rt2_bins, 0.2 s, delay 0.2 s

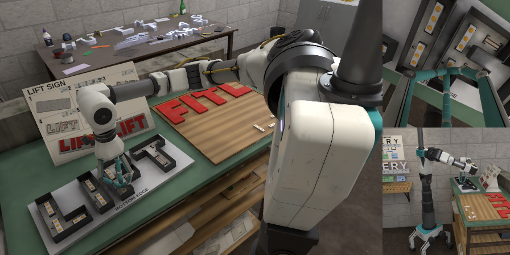R 491 -116 898, 0 0 -100, -55 -84 0, 0, tips 0 -3 199, 5 4 199, -5 4 199. Base. Camera 98 353 1549, 23 -76 -60, -96 -27 -3

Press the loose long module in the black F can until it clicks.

0 128 128 135 128 128 128 251 128 128 128 128 128 128 128 128 128 128 128 128
